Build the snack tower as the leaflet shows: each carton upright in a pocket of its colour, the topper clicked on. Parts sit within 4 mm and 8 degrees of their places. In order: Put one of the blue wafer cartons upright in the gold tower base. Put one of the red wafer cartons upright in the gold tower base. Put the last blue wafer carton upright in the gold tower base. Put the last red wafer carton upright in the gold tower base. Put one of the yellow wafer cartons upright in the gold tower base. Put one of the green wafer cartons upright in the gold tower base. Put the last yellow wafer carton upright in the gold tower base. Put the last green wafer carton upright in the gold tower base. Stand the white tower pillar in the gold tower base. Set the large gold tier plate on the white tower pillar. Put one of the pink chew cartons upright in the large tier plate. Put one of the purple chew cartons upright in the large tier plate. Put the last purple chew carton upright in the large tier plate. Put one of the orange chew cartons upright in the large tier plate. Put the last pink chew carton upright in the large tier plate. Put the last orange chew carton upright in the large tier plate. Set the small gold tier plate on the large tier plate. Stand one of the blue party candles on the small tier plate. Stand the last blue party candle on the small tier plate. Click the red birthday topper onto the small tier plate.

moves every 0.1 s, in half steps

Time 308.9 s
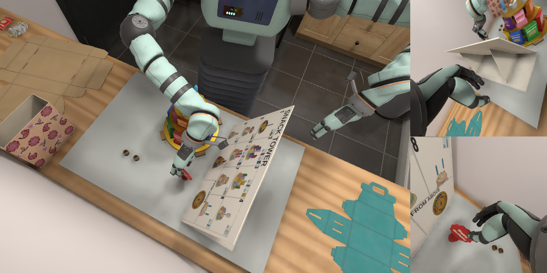C564 R494678307499600500434499425021t513522605i520556605m505556605e462611378 L594650329500600500583500556025t512479604i520442605m505442605e665598393

Re529446493
Re533450494
Re534456496
hold
hold
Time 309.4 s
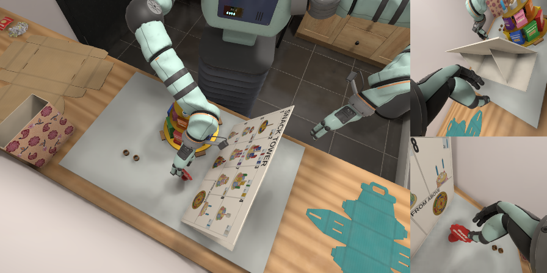C564 R494678307499600500433499425021t513522605i520556605m505556605e469599377 L595650329500600500583500556025t512479604i520442605m505442605e664598393

hold
hold
R497500503501498498500
R495504503
R495516503
R497528503e512518495
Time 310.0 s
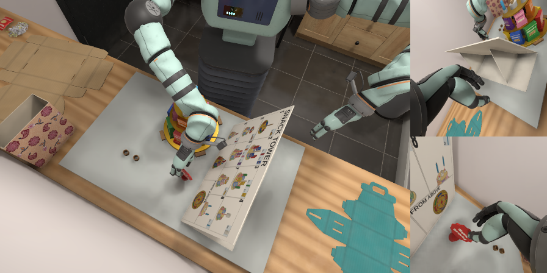C564 R493680307500600500434500425021t513522605i520556605m505556605e468600377 L594650329500600500583500556025t512479604i520442605m505442605e664598393

R499538504
R499544502
R499536502
R499526504
R497512503
